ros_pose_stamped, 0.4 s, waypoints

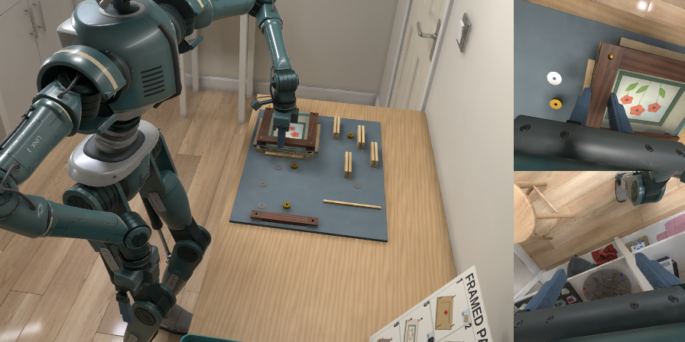R 222 -352 16, 0 -1 -100, 1 100 -1, 110. L 340 311 61, -1 7 -100, -20 98 7, 27. Base. Camera 702 -1020 1003, -25 75 -61, 94 34 4
right_pose: {position: {x: 0.2221, y: -0.3523, z: 0.0160}, orientation: {x: 0.004, y: 1.000, z: -0.004, w: 0.000}}
right_gripper: {position: 0.1100}
left_pose: {position: {x: 0.3399, y: 0.3106, z: 0.0606}, orientation: {x: 0.100, y: -0.994, z: -0.037, w: 0.002}}
left_gripper: {position: 0.0269}
base: {forward: 0.0000, left: 0.0000, turn_left: 0.000}

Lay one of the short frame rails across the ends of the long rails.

right_pose: {position: {x: 0.2225, y: -0.3523, z: 0.0158}, orientation: {x: 0.004, y: 1.000, z: -0.004, w: 0.000}}
left_pose: {position: {x: 0.3399, y: 0.3100, z: 0.0524}, orientation: {x: 0.100, y: -0.995, z: -0.014, w: 0.000}}
left_gripper: {position: 0.0009}
base: {forward: 0.0000, left: 0.0001, turn_left: 0.000}
